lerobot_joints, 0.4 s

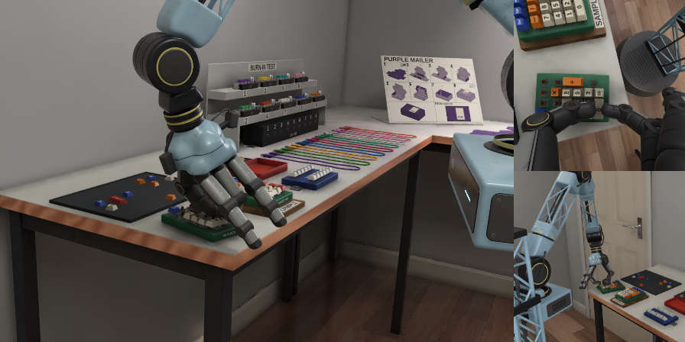R joints 6 35 19 119 -34 50 -109, 547 17 33, -23 -30 -92, -85 52 4, 7, tips 0 -17 157, 30 111 168, 0 13 159, -30 111 168. Torso joints 454. Camera 286 900 340, 21 -95 -24, -97 -23 4
{"j1.pos": 5.6, "j2.pos": 35.3, "j3.pos": 19.4, "j4.pos": 119.5, "j5.pos": -34.0, "j6.pos": 50.2, "j7.pos": -109.5, "grip.pos": 4, "thumb_x.pos": 0.0, "thumb_y.pos": -17.3, "thumb_z.pos": 156.8, "index_x.pos": 30.3, "index_y.pos": 110.7, "index_z.pos": 168.0, "middle_x.pos": 0.0, "middle_y.pos": 12.8, "middle_z.pos": 159.1, "ring_x.pos": -30.3, "ring_y.pos": 110.7, "ring_z.pos": 167.9, "t1.pos": 454.5}

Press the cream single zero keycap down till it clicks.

{"j1.pos": 5.5, "j2.pos": 35.1, "j3.pos": 19.6, "j4.pos": 119.1, "j5.pos": -33.6, "j6.pos": 50.9, "j7.pos": -109.7, "grip.pos": 1, "thumb_x.pos": 0.0, "thumb_y.pos": -13.5, "thumb_z.pos": 157.9, "index_x.pos": 30.3, "index_y.pos": 124.7, "index_z.pos": 157.0, "middle_x.pos": 0.0, "middle_y.pos": 9.4, "middle_z.pos": 159.9, "ring_x.pos": -30.3, "ring_y.pos": 124.7, "ring_z.pos": 156.9, "t1.pos": 454.5}
